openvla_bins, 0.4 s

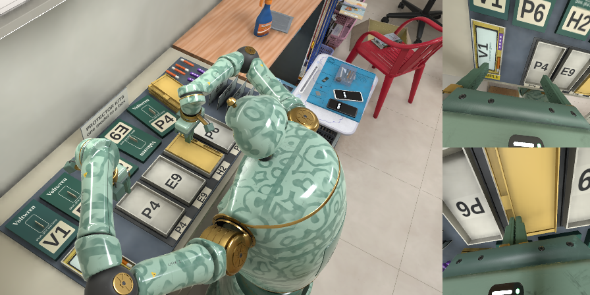R -112 -32 1323, -11 60 80, -49 66 -56, 1. L -284 150 994, -7 63 77, 50 -65 58, 110. Base. Camera 1898, 11 -61 -78

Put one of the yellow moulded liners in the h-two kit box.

127 132 134 126 128 128 0 128 128 128 128 128 128 255 128 128 128
